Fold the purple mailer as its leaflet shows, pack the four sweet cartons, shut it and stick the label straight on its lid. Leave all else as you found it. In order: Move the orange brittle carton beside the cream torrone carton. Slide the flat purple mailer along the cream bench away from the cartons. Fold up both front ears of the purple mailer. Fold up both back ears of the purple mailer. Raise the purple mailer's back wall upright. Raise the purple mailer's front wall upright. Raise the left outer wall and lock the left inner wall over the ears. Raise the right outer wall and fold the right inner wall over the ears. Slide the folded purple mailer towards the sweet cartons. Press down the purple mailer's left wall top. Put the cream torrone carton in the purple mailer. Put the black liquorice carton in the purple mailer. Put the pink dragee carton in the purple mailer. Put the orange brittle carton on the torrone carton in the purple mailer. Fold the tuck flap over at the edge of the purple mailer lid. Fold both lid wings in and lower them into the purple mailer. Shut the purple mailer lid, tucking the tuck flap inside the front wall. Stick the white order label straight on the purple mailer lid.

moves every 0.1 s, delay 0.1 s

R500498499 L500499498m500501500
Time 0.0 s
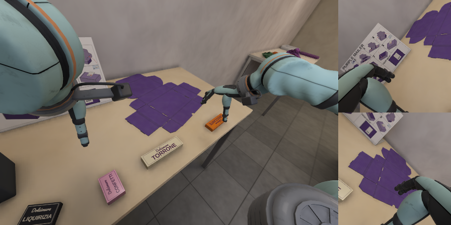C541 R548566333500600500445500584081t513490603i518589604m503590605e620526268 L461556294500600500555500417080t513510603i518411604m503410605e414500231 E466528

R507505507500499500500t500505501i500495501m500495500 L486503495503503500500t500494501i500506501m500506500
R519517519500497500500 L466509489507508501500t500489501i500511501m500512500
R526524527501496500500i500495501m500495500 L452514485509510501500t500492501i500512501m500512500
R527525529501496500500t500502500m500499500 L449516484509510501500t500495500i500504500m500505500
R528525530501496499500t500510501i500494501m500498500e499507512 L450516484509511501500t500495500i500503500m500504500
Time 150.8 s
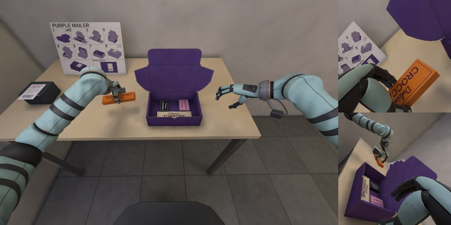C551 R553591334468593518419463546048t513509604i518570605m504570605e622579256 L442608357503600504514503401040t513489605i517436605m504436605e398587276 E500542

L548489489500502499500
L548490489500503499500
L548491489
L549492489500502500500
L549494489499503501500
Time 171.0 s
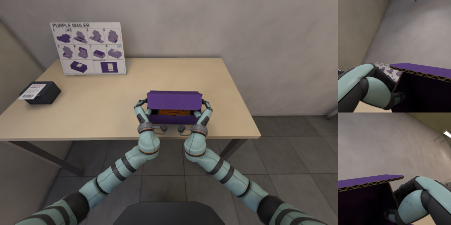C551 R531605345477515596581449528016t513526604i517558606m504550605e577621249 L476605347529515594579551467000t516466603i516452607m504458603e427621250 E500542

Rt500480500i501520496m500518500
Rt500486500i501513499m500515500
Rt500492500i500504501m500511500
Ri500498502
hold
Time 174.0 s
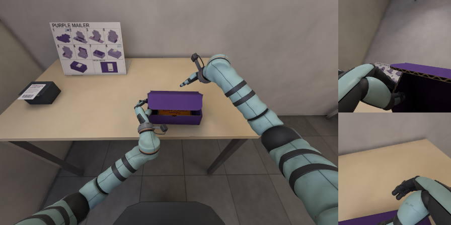C551 R517599372426567509545539581058t513504605i518574605m504574605e580586290 L476605346529515594579551467000t516467604i516453607m504459603e427621249 E500542

R481508506486497511500
R483509504487497510500
R486511502490498508500
R491513498493499505500
R496516493497499502500
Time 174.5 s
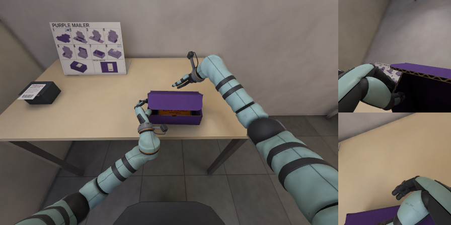C551 R508605373415552490531564570058t513504605i518574605m504574605e570583294 L476605346529515594579551467000t516467604i516453607m504459603e427621249 E500542

R499513493 Lt497489496i501515495
R501505496
R501500498
Li497513495
Lt496488495i497511496
hold
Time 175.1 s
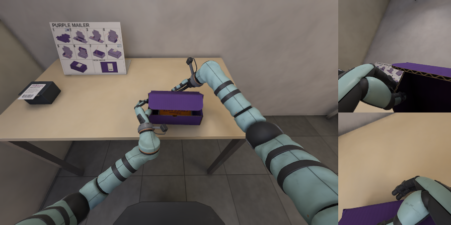C551 R507610371415551489530565570058t513504605i518574605m504574605e569586293 L476605346529516594579551467000t518468604i519454606m504459603e427621249 E500542

Li498512496
R501498499
hold
Lt496487495
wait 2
Lt498493498i500506498
Lt501500500i500499500
Lt500501500m500499500
Lt500502500i500498500m500498500
Li500497500m500497500
Lt499503499i499496500m500496500
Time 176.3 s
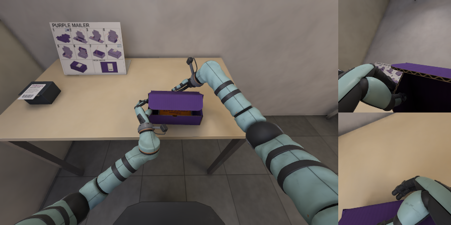C551 R508610372415551489530565570058t513504605i518574605m504574605e569586293 L476605346530516594579551467002t518470604i517453607m504458603e427621249 E500542

Lt497510500i499487499m500489501
Lt496514500i500481498m500486502
R500498498 Lt497510501i501485497m500488502
Lt498504500i501494498m500492501
Rt499501499 Lt499499500i501501500
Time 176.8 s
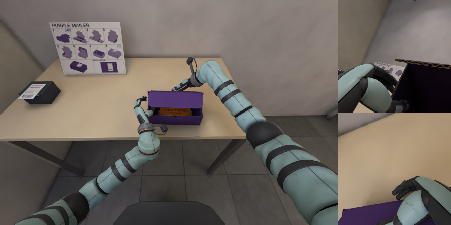C551 R508609371415551489530565569057t514504605i518574605m504574605e569586293 L476605346530516594579551466029t514482604i517437605m504443605e427621249 E500542

Li501503501
R501499498 L500499491t499499500
R503500498t498500500 L501499476
R504501498501499499500 L495497469500503499500i500501500
R505501497 L482495472499508498500
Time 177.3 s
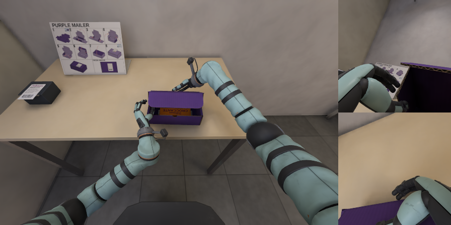C551 R508610371415551489530565569057t514504604i518574605m504574605e570586292 L477606341530516594579551466028t513481604i518440606m504440605e426622245 E500542

R503501497501499500500t496501500 L478488478497512496500
Rt495502500 L486475483497515495500
R501500499t494502500 L498466484498516494500e476492495
Rt493502500 L510463485498515493500e487494502
Rt493503500 L524471487498513494500e501498511
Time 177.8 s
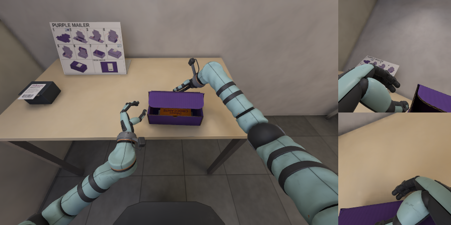C551 R510610371415552488530565570059t516503604i518574605m504574605e571586292 L472594329554517582572542444028t513481604i518440605m504440605e410619237 E500542

Rt492503500 L539486491497510495500e518504515
Rt492503500 L549497494497509496500e530508516
L551500494497508496500e533507514
Rt491504499 L550501494497508495500e534506513
L550500494497508495500e533504513
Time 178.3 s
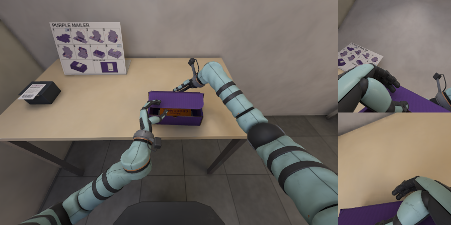C551 R509610371415551489530565570059t515503605i518574605m504574605e571586292 L495589324570515570564532430028t513481604i518440605m504440605e420621243 E500542

Rt491505499 L542504496498506497500e527502510
R501500499500500500500t491505499 L526510500499503499500
Rt491505499 L512515503
R500500498 L504518504
R500500498501499499500t492504500 L501518506
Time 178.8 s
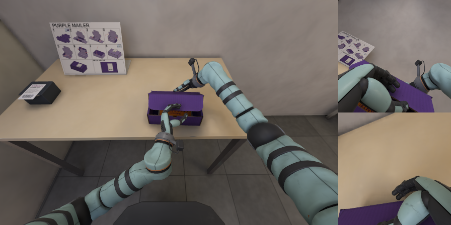C551 R509610371415551489530565570057t512505604i518574605m504574605e570586292 L511595324575514565560527425028t513481604i518440605m504441605e432623247 E500542

R500500498502499498500t493503500 L500518509e497498504
R500500498503498498500t494502500 L500517511m499499501e497498507
R500500498503498498500 L501515513
R500500498505498497500t495501499 L501513512m499498501
R500500498507497495500 L500510508
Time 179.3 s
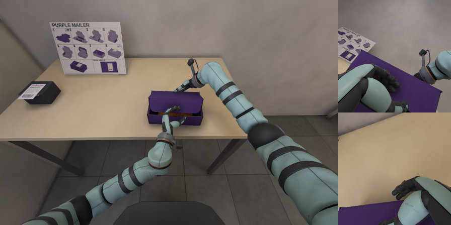C551 R509610371417554489530561573056t511506605i518574605m504574605e571587292 L511605330575514565560528425027t513481604i518440605m503442605e431622248 E500542

R500501497507496494500t496501499 L500508504m500497501
R500502497508496494500t496501500 L500506501
R500502497509496494500t496500500 L500503499
R499503496509497494500 L500500498m499496501
R498504496509497494500 L500498496m499495501
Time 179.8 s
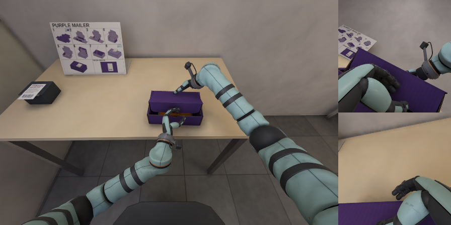C551 R509611370423563491530549582056t514505605i518574605m504574605e572588291 L511609331575514565560527425027t513481604i518440605m504442605e431623248 E500542

R497504495510497493500t491501499 L500497495
R496504496508498494500 L500497496
R497505497t489500499 Lm501495501
Rt488499499
Rt487499500 Lm501494501
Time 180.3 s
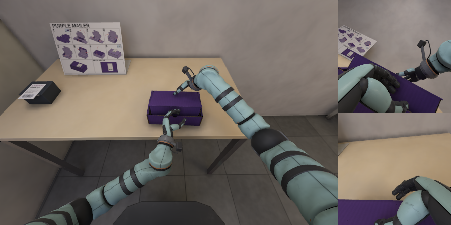C551 R509611370428569497531536588055t517506604i518574605m504574605e574590290 L511609330575514565560527425027t513481604i518440605m503442605e431623246 E500542

Rt486499499
Rt485499499 L499493497500500501500t500496500i500506500m500503500
L498486491499500502500m500504500e496499501
Rt485498499 L497482492497500506500t500496500i500506500m500504500
Rt488499499 L496481497494499511500t500496500i500506500m500505500
Rt490499499 L495482501492499514500t500496500i500506500m500505500
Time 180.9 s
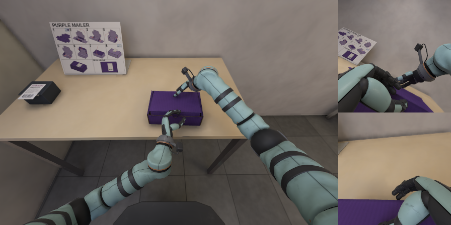C551 R509612369428570497531536588057t510505604i518574605m504574605e574590289 L511605327574519565559528424019t513478604i518446606m503445605e431623246 E500542

Rt492500499 L496483502491499516500i500506500m500505500
R500500498t494500499 L496483504491498516500t500496500i500506500m500505500
Rt495500499 L496485507491498515500t500496500i500506500m500505500e514493521
Rt496500499 L498488510489498514500t500496500i500506499m500505500e514489527
Rt497500499 L501492515488497513500t500496500m500505500e519486529
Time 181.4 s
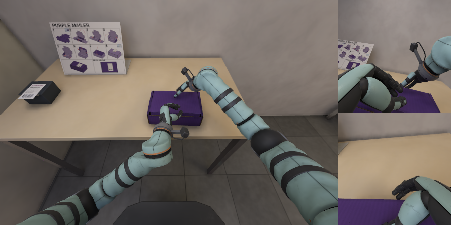C551 R509612369429570497531535588058t508504604i518574605m504574605e574590289 L508597329562549561553531421006t513472604i518454606m503453605e436620254 E500542

L502495518487497513500t500496500m500504500e521484529
Rt498501500 L503497519487496512500t500496500i500501500e521482528
Rt499501500 L502502515490497509500t500496500e513484523
Rt499502500 L501510508494498506500t500495500e499489516
R500494501502500499500t500502500 L500517503497499503500t500499500m500501500e489494510
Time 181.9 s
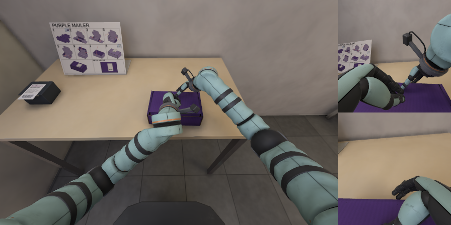C551 R509613369429570497531535588059t509503604i518574605m504574605e574591289 L508597338545574550551524418000t513468605i518458605m503458605e445612268 E500542

R501483504503500499500 L499520499t500494498i499505498m500502499e486497504
R503477504503499498500t502501501 L499520497t501488496i499509497m501504498e488501499
R508478500504497498500t503500501 L499518496t501485494i499511496m501505498e491503497
R514481494507493497500t503500500 L499515496t501493497i499505498m500502499e493503497
R521485487508488496500 L500511498t500499499i499502499m499500500
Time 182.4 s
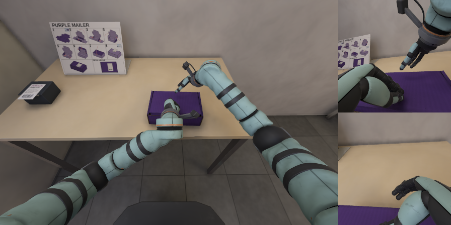C551 R511605371431572499530530591057t510505605i518574605m504574605e576587290 L508607338543577548552523417000t512464604i519458605m504460605e440611270 E500542

R524488483508486496500 L500508499i499500500
R525489482509485496500 L500508499t501497499i500501500m501500500
R524489481509485497500 L500508499m501500500
R524489482508486497500 Lt501496499
R524489483508485496500 L499500499
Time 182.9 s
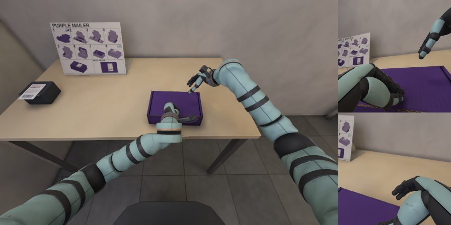C551 R524599363437577495507512599057t512505604i518574605m504574605e590588284 L508611339543576549552524418000t512466604i518459605m504459604e438612269 E500542

R524489483508485496500 L497486497
R518491487507489497500 L488475494e499500500
R508494492 L476473488
R500497496500498499500 L465476485
L459478484
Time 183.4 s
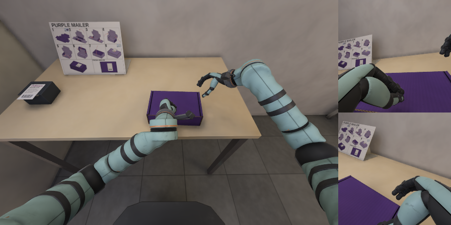C552 R535595355443582493487499599057t512505604i518574605m504574605e600588277 L502603335543577548551523417000t512466604i518459605m504459605e437613267 E500542

R499499500500500500500 L467484487
L484492494
R500499499
hold
hold
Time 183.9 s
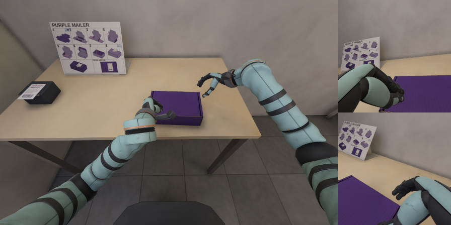C551 R535595355443582492486500599057t512505604i518574605m504574605e601587278 L490597331543577548551523417000t512466604i518459605m504459605e431616263 E500542

hold
hold
R498498499
L499499499
hold
hold
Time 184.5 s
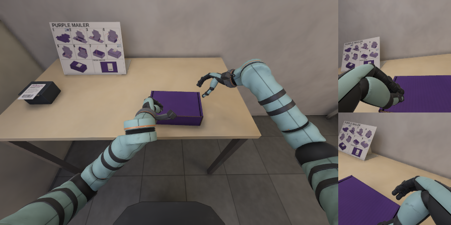C551 R535595355443582492486500599057t512505604i518574605m504574605e600587278 L490597331543577548551523417000t512466604i518459605m504459605e431616263 E500542

L499498498
B502505502
B504515505
B507526509
B510535512
B513544515
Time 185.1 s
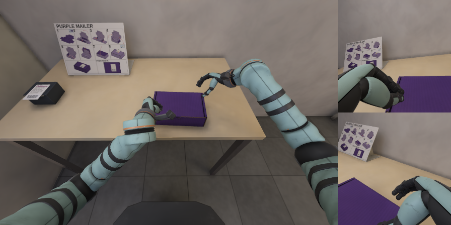C551 R533595355443582492486500599057t512505604i518574605m504574605e598587279 L489597331542577548551523417000t512466604i518459605m504459605e429616263 E500542

B515551518
B516557520
Li500501500 B517560521
B517562522
B517562522
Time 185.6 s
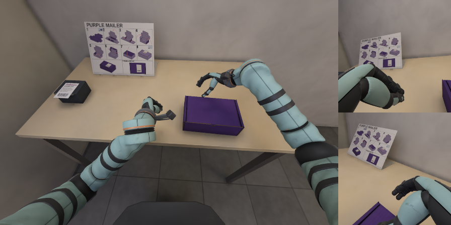C551 R534595355443582492486500599057t512505604i518574605m504574605e600587278 L490597330543577548551523417000t512466604i518459605m504459605e431616262 E500542

B517561521
B517558520
B515553519
B513545516
L502498498 B511537513
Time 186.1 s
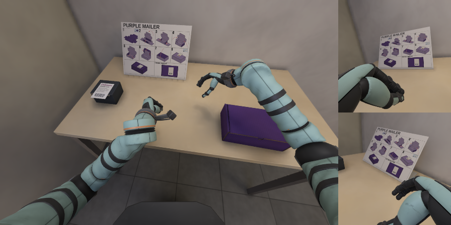C552 R535595355443582492486500599057t512505604i518574605m504574605e601587277 L490597330543577548551523417000t512466604i519458605m504459605e432616262 E500542

B508528510
Li499502499 B505518506
B502508503
hold
hold
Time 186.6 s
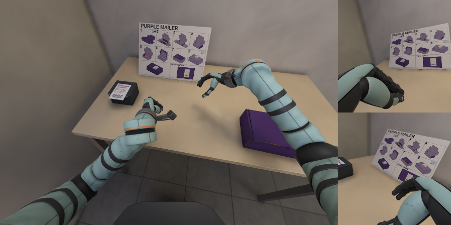C552 R535594355443582492486500599057t512505604i518574605m504574605e602587277 L491597330543576548551523417000t512466604i518459605m504459605e433616262 E500542

hold
hold
Li501500500
Lt500497499
hold
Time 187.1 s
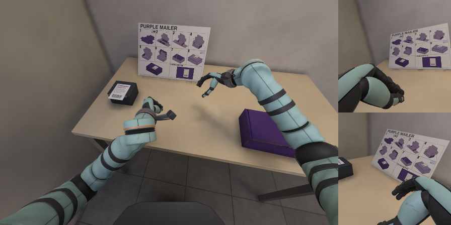C551 R535595355443582492486500599057t512505604i518574605m504574605e600587278 L490597331543577548551523417000t512466604i518460605m504459605e431616263 E500542

Li500499500
hold
L498499499i500499500
L486502501505502504500t500501499i501495501m500497500
L472505504510504509500t500509500i501487502m499489501
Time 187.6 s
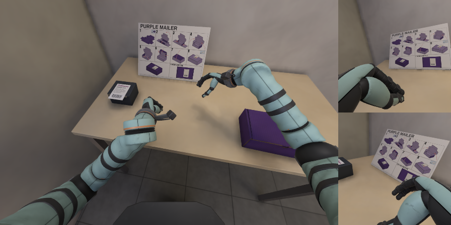C551 R534595355443582492486500599057t512505604i518574605m504574605e600587278 L490597331543577548551523417000t512466604i518460605m504459605e431616263 E500542

L465506505511504512500t500515500i501481502m499482502e444484497
L464507505511504512500t500515500i501481501m500486500e444480495
L464507506512505511500t500509500i499486499m500491499e446477492
L465507506512505511500i499494498m500496499e451476489
L465507505512504512500t501501500i499499499e457474487
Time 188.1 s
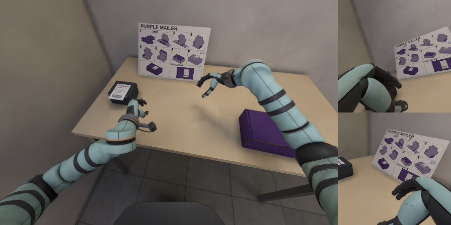C551 R535595355443582492486500599057t512505604i518574605m504574605e601587278 L472601334532573560538549421027t512481604i519441607m504443605e403607259 E500542

L465508505512504512500e462474486
L465508505512504512500e467475485
L465507506512504511500t501499500e473477485
L465507506511504511500e477479485
L465508506512504512500e482481486
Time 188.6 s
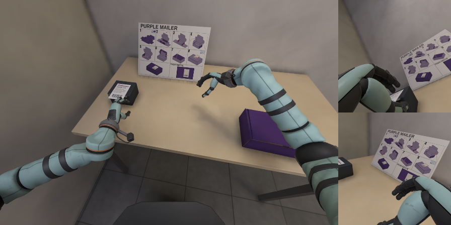C551 R535594355443582492486500599057t512505604i518574605m504574605e601587278 L454605337522565573520570432029t512482604i518440606m503440605e383593251 E500542

L465508506512504512500e486484487
L466508506512504511500e489488489
L473511511510503509500
L481514516507503508500
L490509511504502505500
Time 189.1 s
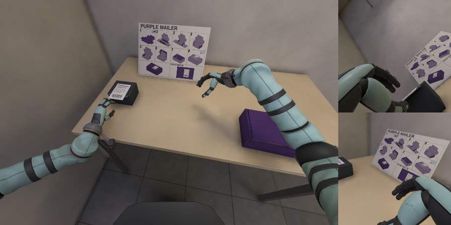C551 R535594355443582492486500599057t512505604i518574605m504574605e601587278 L434611343516551585496586449028t513481604i518440606m503440605e376586245 E500542

L497502503
hold
hold
hold
hold
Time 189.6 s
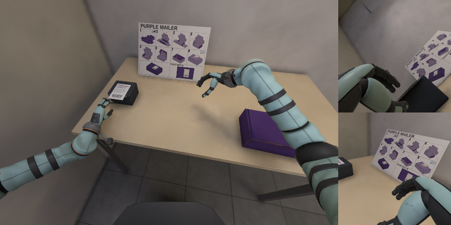C551 R535594355443582492486500599057t512505604i518574605m504574605e601587278 L431614346515549586492587452028t513481604i518440606m503440605e376586245 E500542

L502498500
hold
hold
hold
R488498502t501506500i500495500m500495500 L502498509t500496500i499507499m500505500
R478498504 L504498520
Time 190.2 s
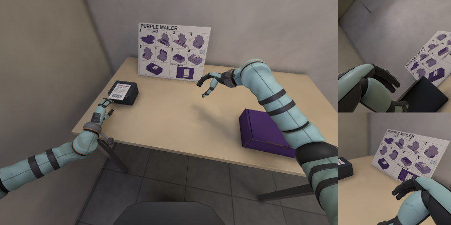C551 R535594355443582492486500599057t512505604i518574605m504574605e601587278 L432614346515549586492587452028t513481604i518440606m503440605e377587246 E500542

R484499503t500506500m500495500 L504499523
R495499501t500505500i500495500m500495500 L504498521t500497500i500504500m500505500
Rt500504500i500495500m500495500 L504497519t500497500i500503500m500505500
Rt500504500i500495500m500495500 L504497517i500503500e510501516
Rt500504500i500495500m500495500 L503498510t500497500i500504500m500505500e506500511
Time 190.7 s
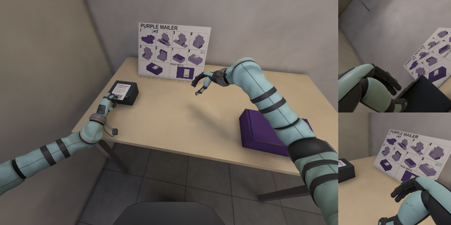C552 R528595356443582492486500599042t513512604i518567605m504567605e597587280 L434614358515549586492587452016t513476604i517448605m503448605e382589253 E500542

Rt500504500i500495500m500495500 Lt500497500i500504500m500505500e503501505
Rt500504500i500495500m500495500 Lt500497500i500504500m500505500
Rt500504500i500495500m500495500 Lt499496500i500504500m500505500
Ri500495500m500495500 L500498499i500504500m500500499
Rt500504500i500495500m500495500 Lt500496500i500505500m500499499
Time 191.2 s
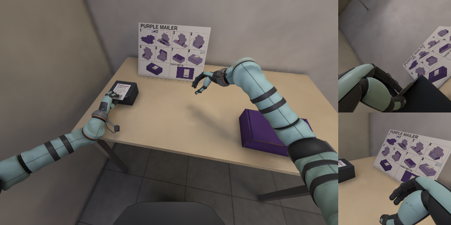C551 R528594356443582492486500599029t513518604i518560605m504559605e597587281 L434614361515549586492587452006t513472604i517453605m503453606e383589256 E500542

Ri500495500m500495500 Lt500496500i501500500
Rt500504500i500495500m500495500 L500498499t500496500i500499499
Rt500504500i500494500m500495500 L500493500t500496500i500499499
Rt500504500i500494500m500495500 L501486501t500498499i499505499m500501500
Rt500504500i500494500m500495500 L501480501t501495498i499508499m500502500
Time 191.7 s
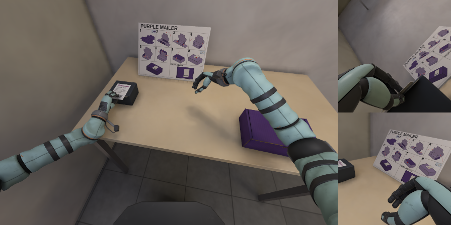C551 R528595356443582492486500599017t513522604i517552606m504552605e597587281 L434612361515549586492587452002t513467604i518453605m503452605e383589256 E500542

Rt500504500i500494500m500495500 L501477501t501492497i499510498m500503499
Rt500504500i500494500m500494500 L501473502i500508497e496487506
Rt500504500i500495500m500494500 L501470503t501491497i500508497m500503499e495484507
Rt500505500i500496499 L501465502t501492497e494481507
Rt500505500 L500462499e493479505
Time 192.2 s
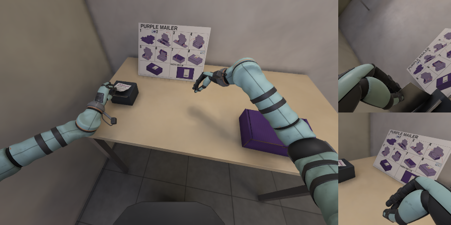C551 R528595356443582492486500599003t513528604i518544606m504544606e597587280 L435600363515549586492587452000t513465604i518458605m503455604e380582258 E500542

Rt500505500 L498465489e489479497
Rt500505500 L496472480e487480490
Rt500505500 L496484484
Rt500504498i500497499m500499499
Rt500504498i500496499
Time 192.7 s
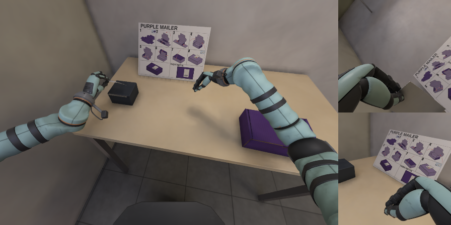C551 R528594356443582492486500599000t513533605i518543605m504542606e597587281 L433585357515549586492587452000t513465604i518458605m503455605e374571255 E500542

Rt500504498 L501499500
hold
hold
R501498498 L500498498
R502498498 L500498498
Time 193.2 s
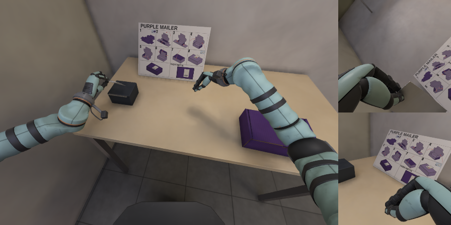C551 R528595356443582492486500599000t513534604i518542605m504541605e597587280 L433585357515549586492587452000t513465604i518458605m503455605e374572255 E500542

hold
hold
hold
B499498496
B498490486
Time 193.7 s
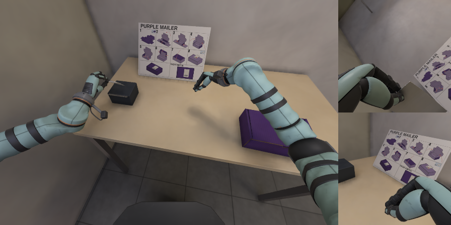C551 R529594356443582492486500599000t513534604i518542605m504541605e597587280 L433585357515549586492587452000t513465604i518458605m503455605e374571255 E500542

B495480472
B492471457
B489463445
B487457437
B486453432
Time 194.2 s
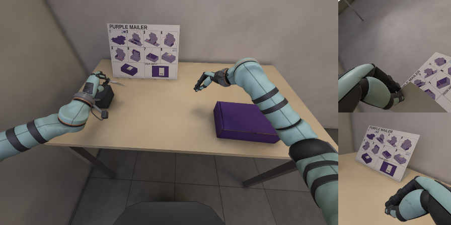C552 R530594356443582492486500599000t513534604i518542605m504541605e594587282 L434585357515549586492587452000t513465604i518458605m503455605e371571252 E500542

B486453430
B486455432
B487458438
B490464447
B492472458
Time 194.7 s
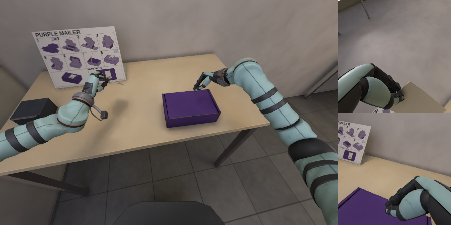C551 R529594356443582492486500599000t513534604i518542605m504541605e593587283 L433585357515549586491587452000t513465604i518458605m503455605e370571253 E500542

B495481471
B498491487
hold
hold
hold
